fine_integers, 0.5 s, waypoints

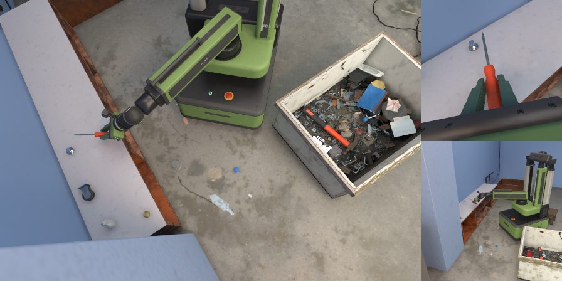R 564 -449 407, 22 -75 -63, -96 -29 0, 26. Camera 831 216 1499, -29 -16 -94, -23 97 -9
56366,-44859,40661,19641,-14569,9390,2567

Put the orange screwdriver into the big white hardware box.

66289,-26213,40777,21419,-12706,10308,0
